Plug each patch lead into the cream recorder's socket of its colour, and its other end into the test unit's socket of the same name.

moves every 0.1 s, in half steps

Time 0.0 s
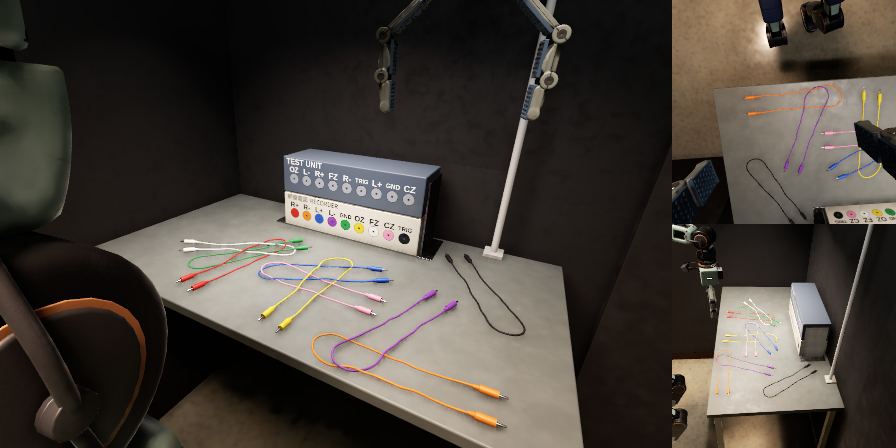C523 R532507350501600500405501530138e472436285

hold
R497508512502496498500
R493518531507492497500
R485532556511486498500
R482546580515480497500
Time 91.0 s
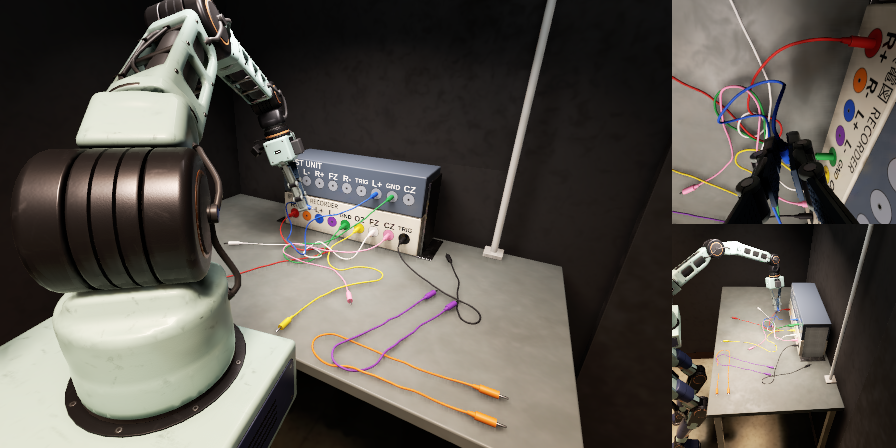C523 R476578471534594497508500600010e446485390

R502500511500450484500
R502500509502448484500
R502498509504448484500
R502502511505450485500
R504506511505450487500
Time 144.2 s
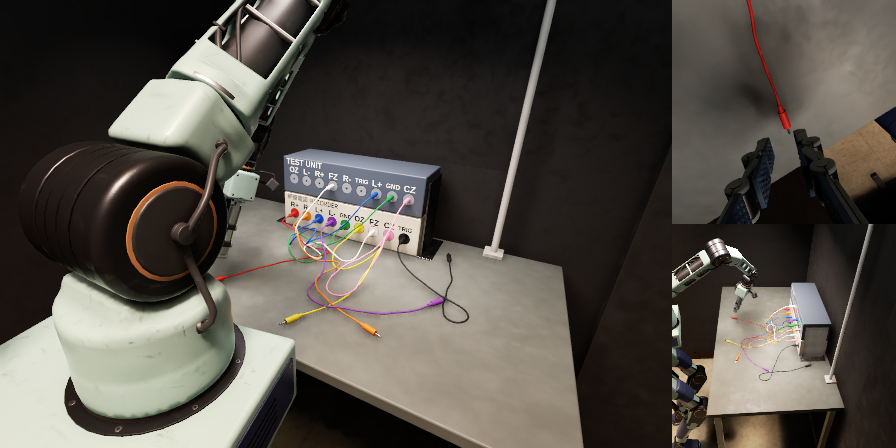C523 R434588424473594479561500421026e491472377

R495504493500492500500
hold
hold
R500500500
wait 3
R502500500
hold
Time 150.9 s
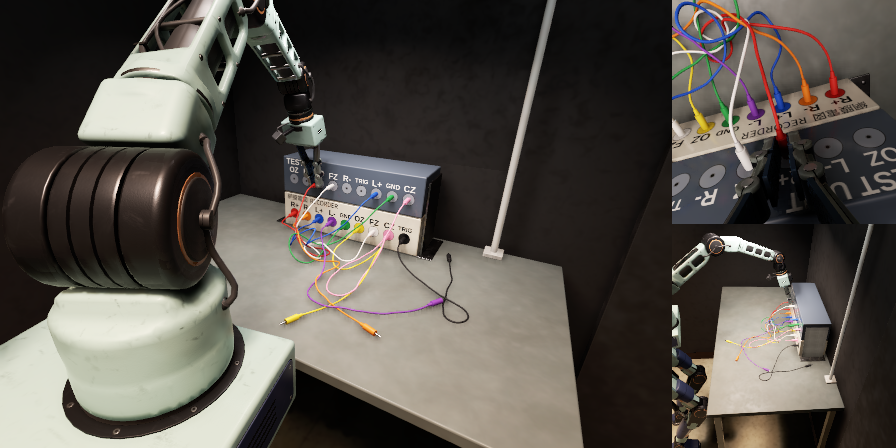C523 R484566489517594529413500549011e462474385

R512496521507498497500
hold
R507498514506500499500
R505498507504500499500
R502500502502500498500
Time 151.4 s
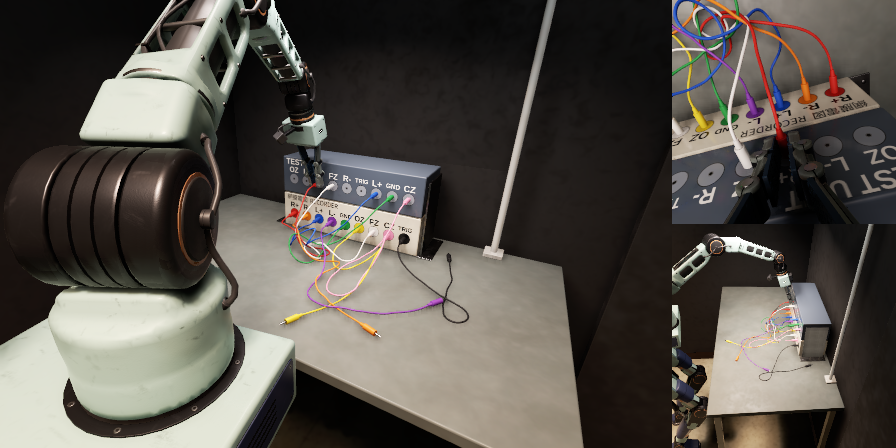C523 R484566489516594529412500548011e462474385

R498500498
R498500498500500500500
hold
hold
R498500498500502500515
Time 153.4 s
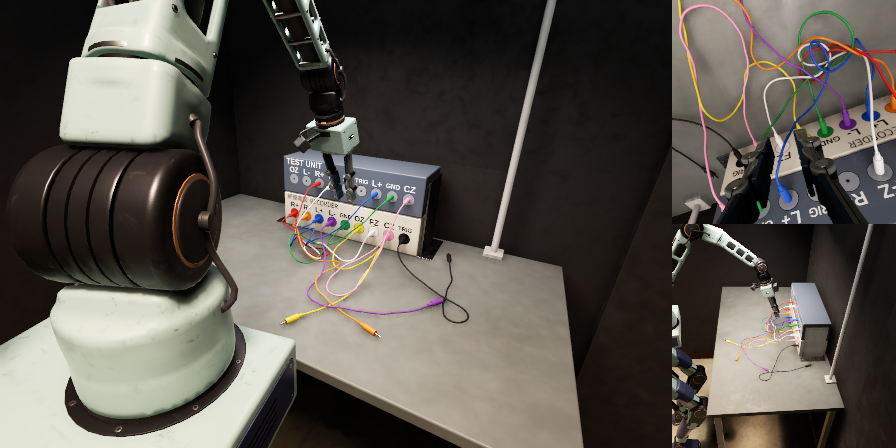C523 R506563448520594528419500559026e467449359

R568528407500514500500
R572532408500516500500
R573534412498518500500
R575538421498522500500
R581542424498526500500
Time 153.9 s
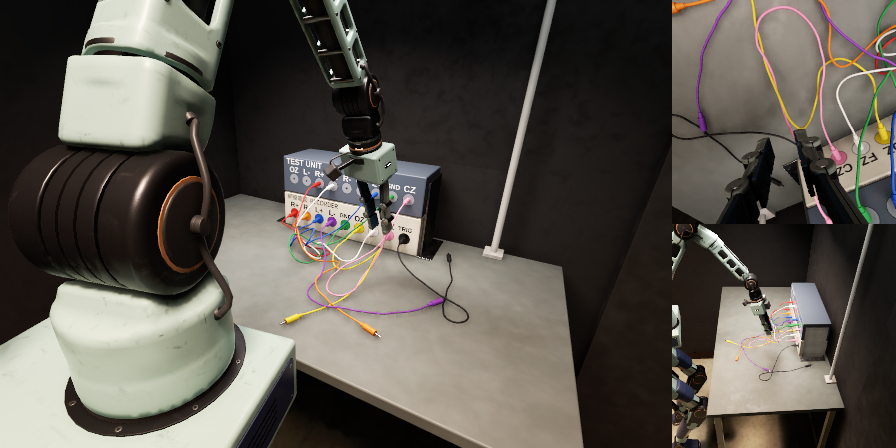C523 R526572424525594524430500572026e473446353

R584548429498528500500
R584550435500530500500
R581550440500530500500
R573544451500528500500
R556534461498522498500
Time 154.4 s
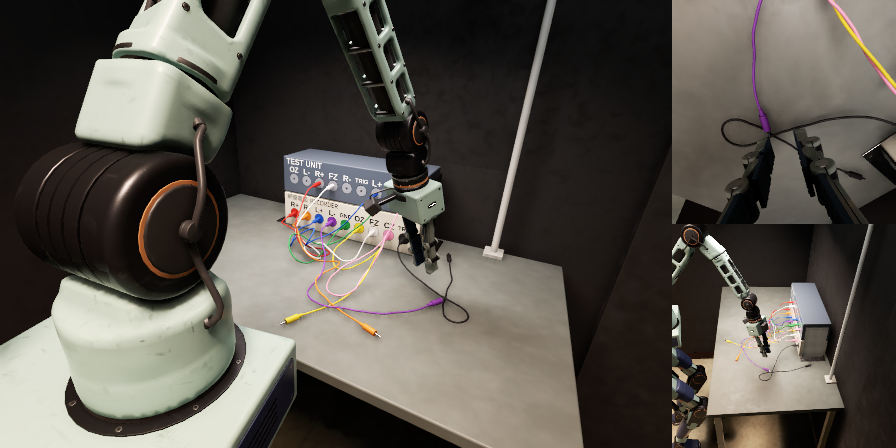C523 R548585407529594517452499588026e485452358

R537522473498514498500
R517510489
R507502497500502500500
R500500500
hold
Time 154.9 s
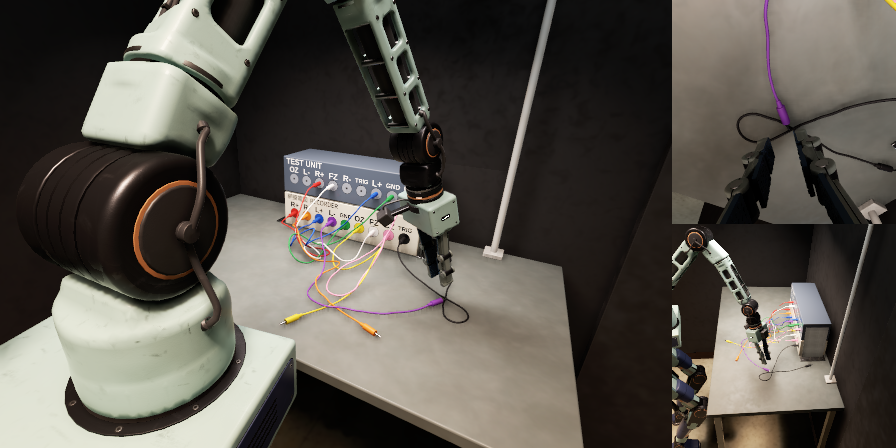C523 R553589403531594514458500591026e488454360

R498502500500500500497
R496516499500498500500
R492532498500494500495
R492546498500492500500
R490552498500492500500
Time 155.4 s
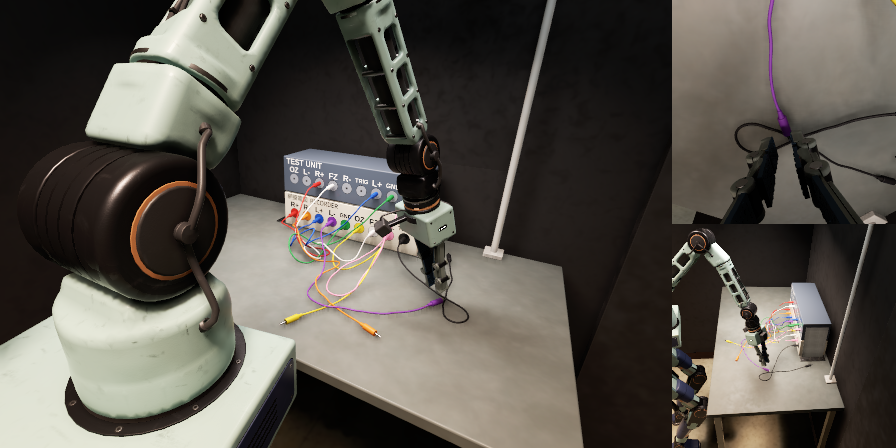C523 R552595403531594515455500589018e490457362

R492550498500494500500
R496538499
R498528500
R502518502
R509510504
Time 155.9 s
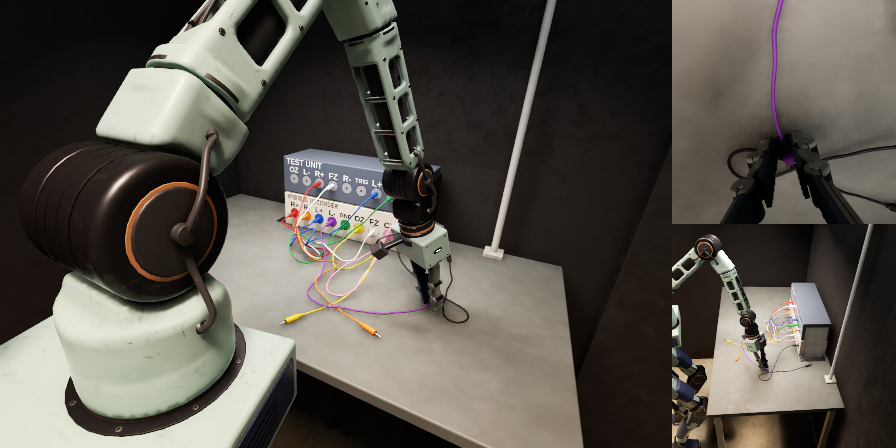C523 R551604403530594516452500588018e495462366

R517504508
R515506507
hold
R504508501
hold
hold
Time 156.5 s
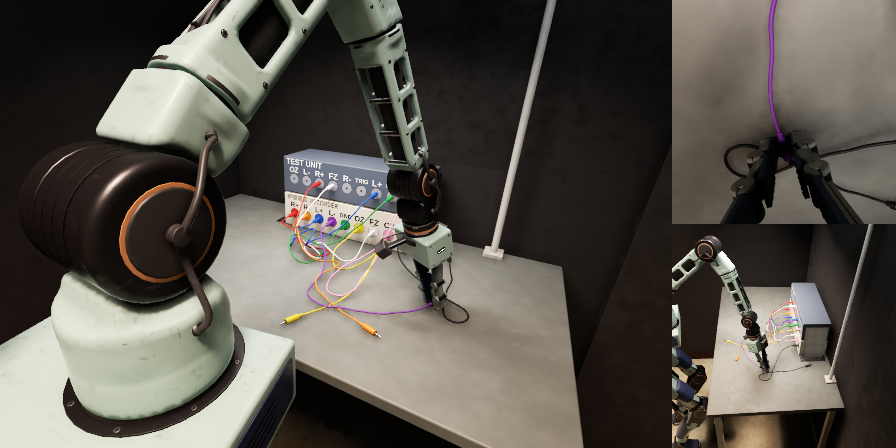C523 R553604404530594517452500588018e496463365

R504508501500500498491
R504508501500500498491
R504508501498500500491
R503506497498500500488
hold
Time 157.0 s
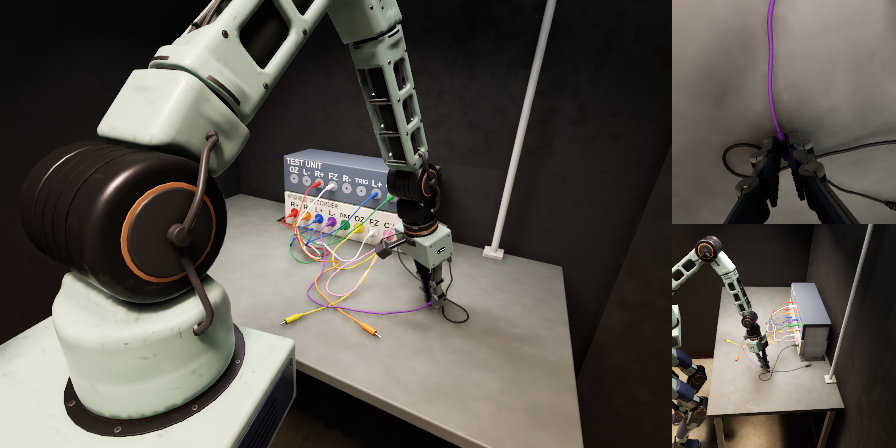C523 R553605404530594517452500588011e496463366

hold
hold
hold
R498486502
R493462505
R485432513
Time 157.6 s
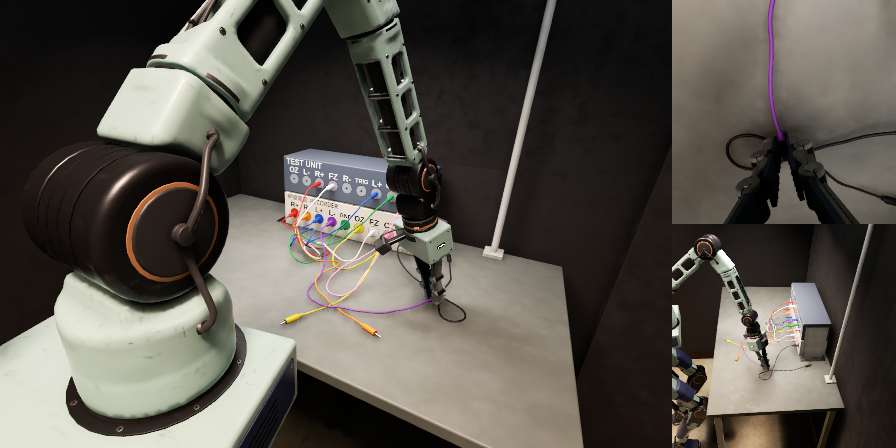C523 R552601405530594517452500588011e494461364

R476418515500498500500
R455414518500492500500
R432422519500488500500
R412436517498484500500
R402450517498480502500
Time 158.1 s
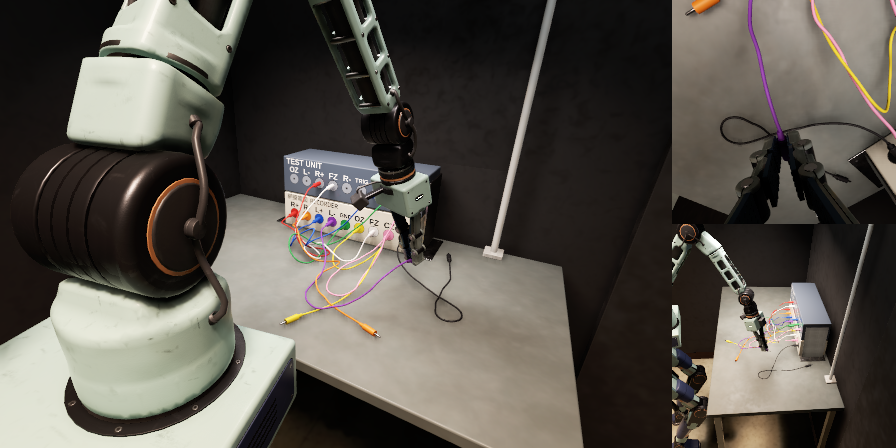C523 R538580409529594519445500583011e477448354

R395454519500476502500
R394456525500476502500
R396460534500480502500
R400464545500480500500
R401468556500480500500
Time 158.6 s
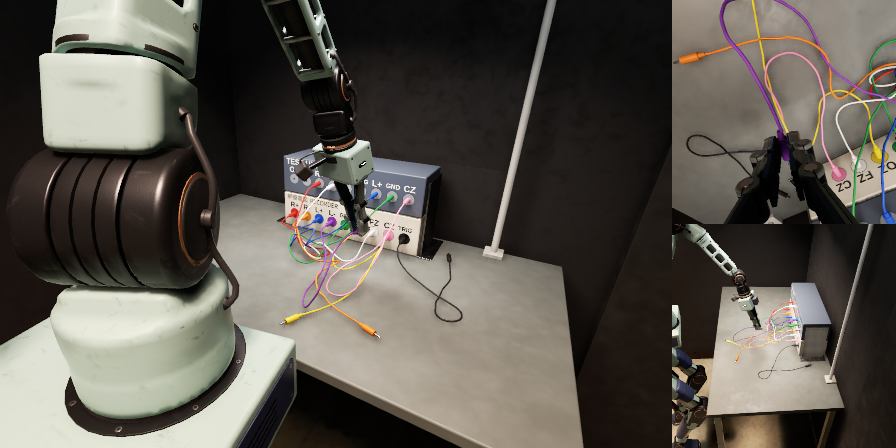C523 R509568417525594525429500570011e463441344

R406474563500482502500
R410478572500484502500
R413482577500486500500
R416484579502486500500
R418486582502486500500
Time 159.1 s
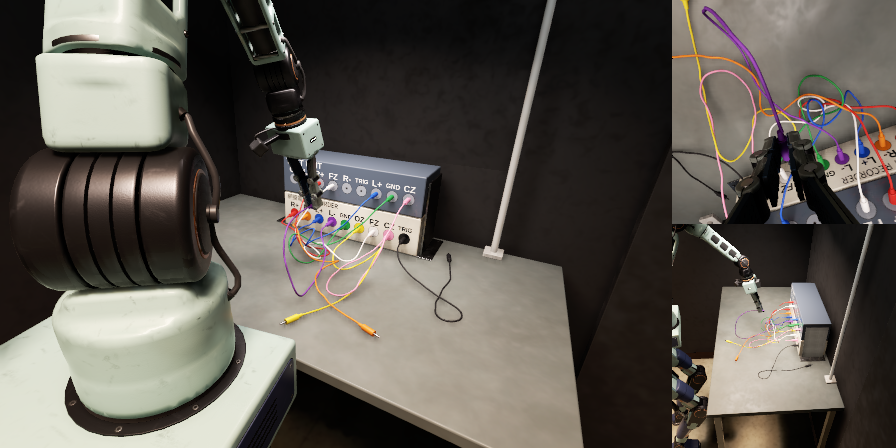C523 R484562437521594527419501558011e456443348

R421486585500486500500
R424488591500486500500
R437492596502488502500
R454496602502490500500
R483504609502494500500
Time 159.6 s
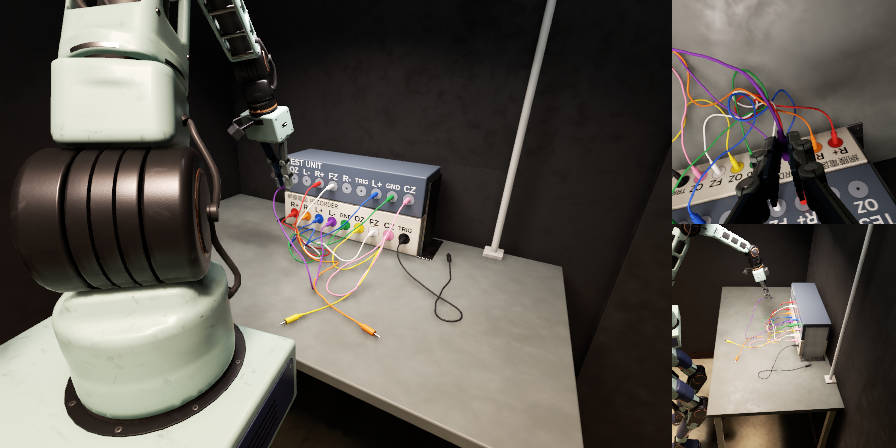C523 R465559462517594529413501549011e450453364

R508512609
R523520596
R528524576
R525524553
R519520535
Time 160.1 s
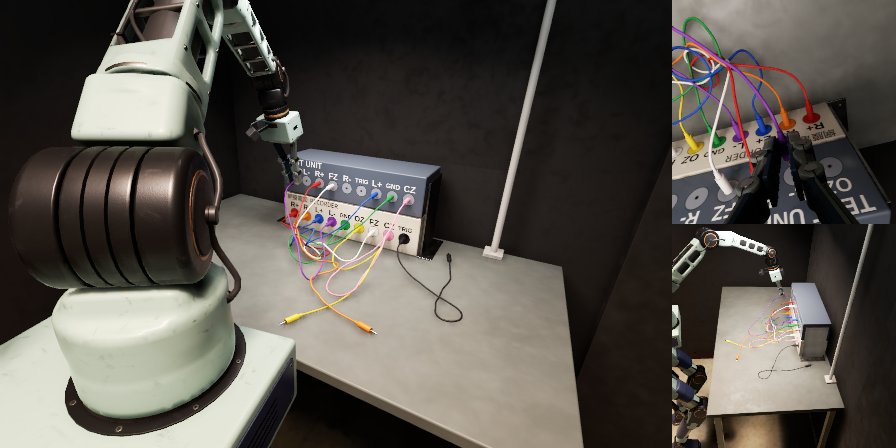C523 R469564485516594529412500548011e454470382

R513512517
hold
hold
hold
R500500500
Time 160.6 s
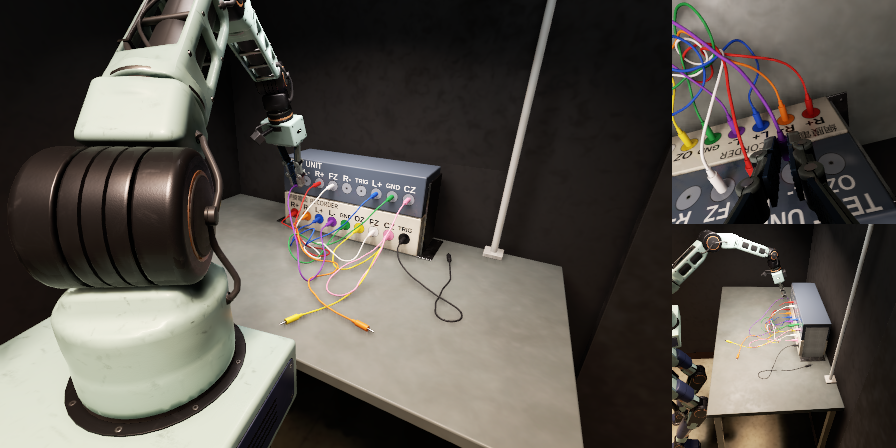C523 R471566488517594530412500548011e454472383

hold
R500500502
R503500507502498498500
R507500514505498497500
R507500514
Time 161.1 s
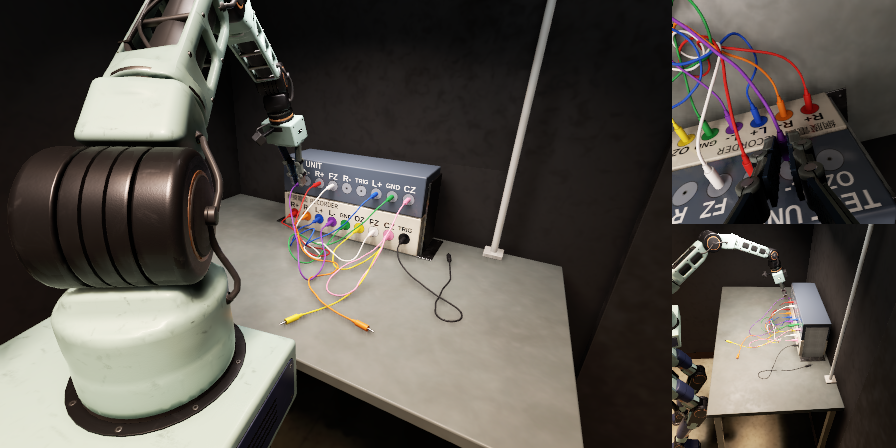C523 R472566489517593532412500548011e454472384

R505500513
R506500512
R506500510
hold
R503500505
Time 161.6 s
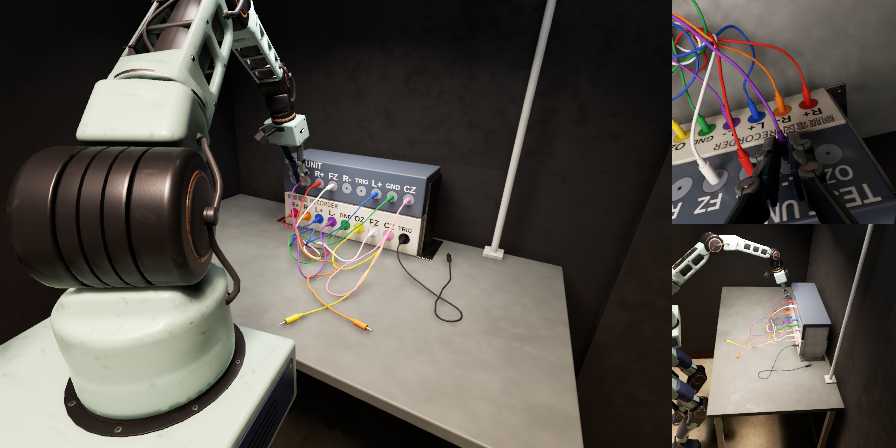C523 R473566491517593531412500548011e455475385

hold
hold
R503498505
R505498507
R505498507502500498500
hold
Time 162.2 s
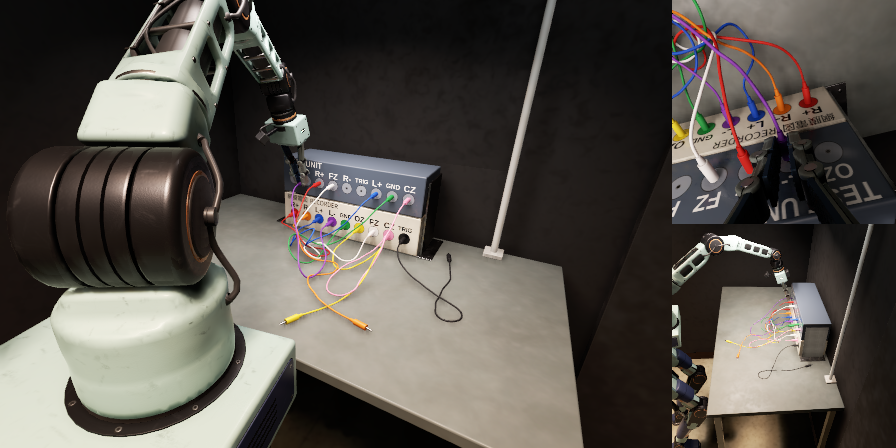C523 R473566492517593531412500548011e455475386

hold
R503498507
R506498510
R509496516504500499500
R510496521
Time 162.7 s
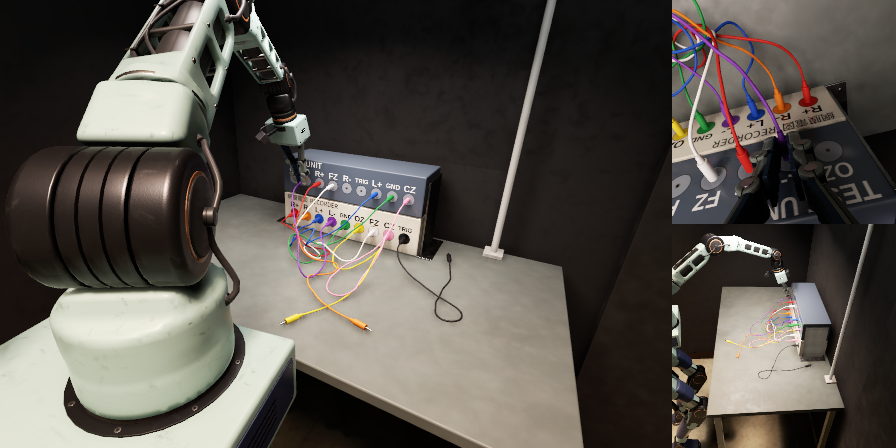C523 R473566492518593531412500548011e456476386

R513494523507500497500
R513494523
hold
hold
R507496516
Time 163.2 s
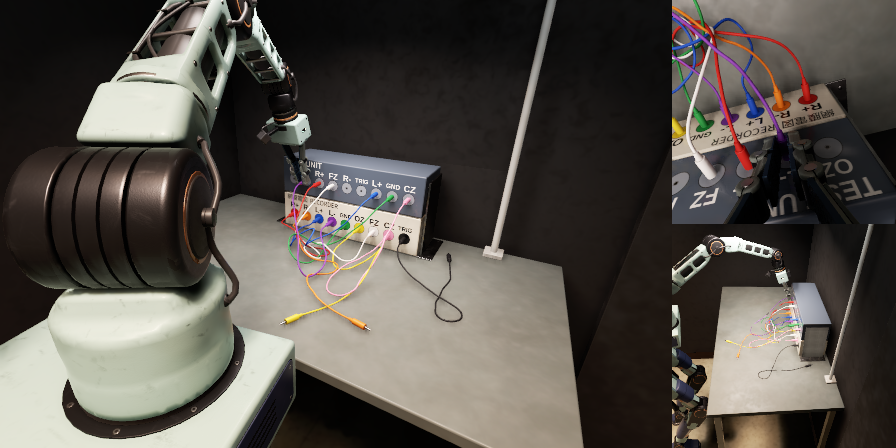C523 R474566493518593531412501548011e456478387

R504498509504498499500
R502498502
R498500500502500500500
R498500498
hold
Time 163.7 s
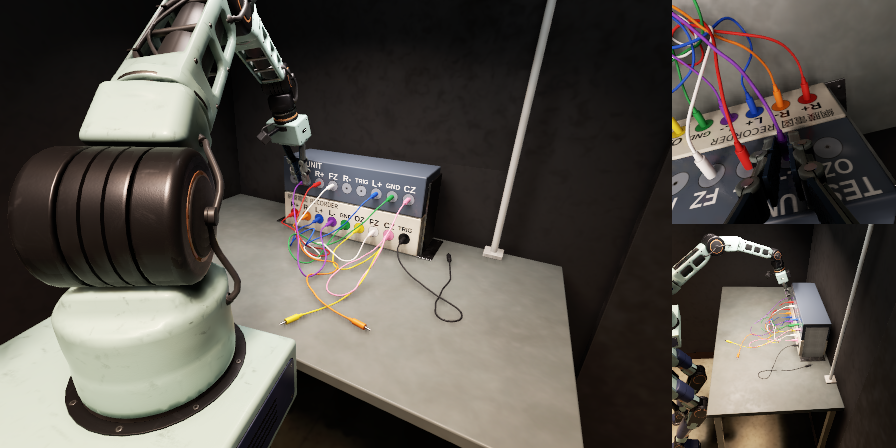C523 R474566493517593532412500548011e456476386

hold
R498500500500500500515
hold
hold
hold
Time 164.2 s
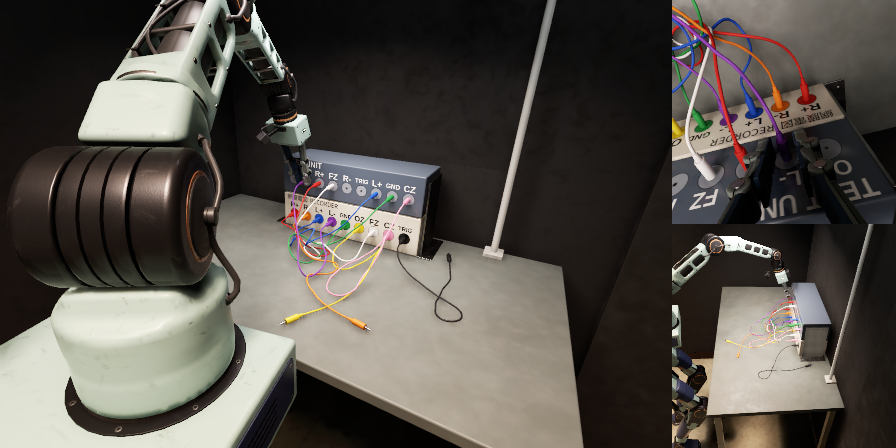C523 R473566493517593532412500548026e456476386

hold
hold
R499490496
R494470488
R497458469500508500500
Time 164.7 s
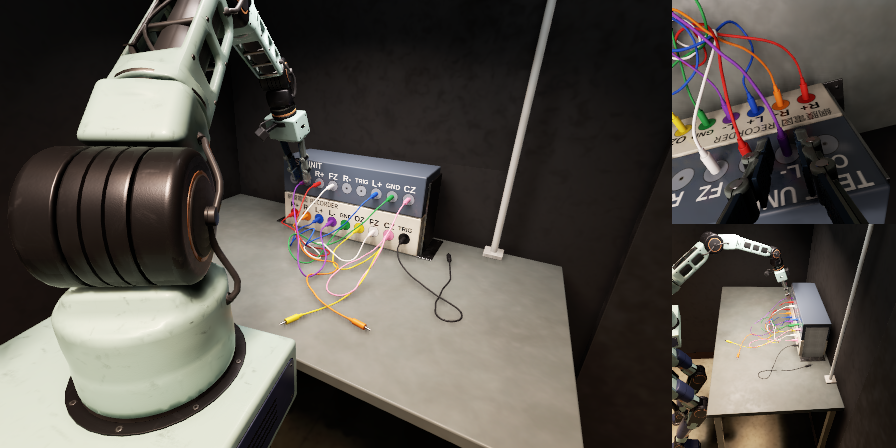C523 R473562491518593532412500548026e455474385

R505458444500520500500
R516480420498534500500
R530508402498548500500
R538530394498556500500
R539536392498558502500
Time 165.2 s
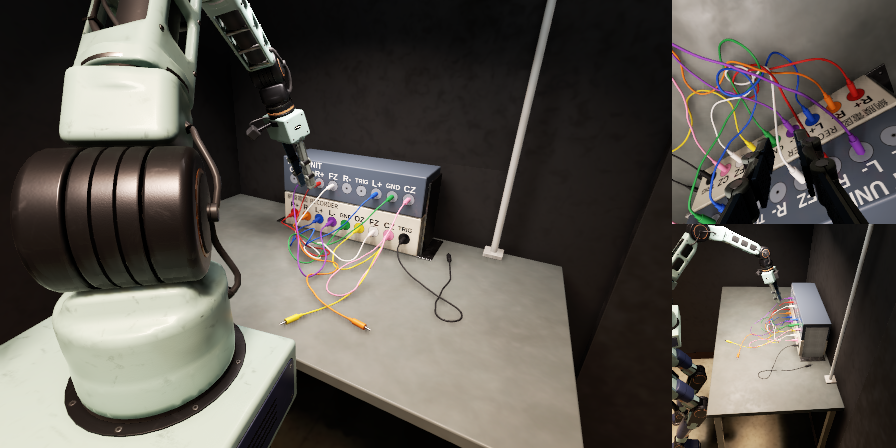C523 R480562467528593523438500578026e449461373

R539534392498558502500
R539534392498558500500
R539536392498558500500
R539536392498558500500
R541536392498556500500
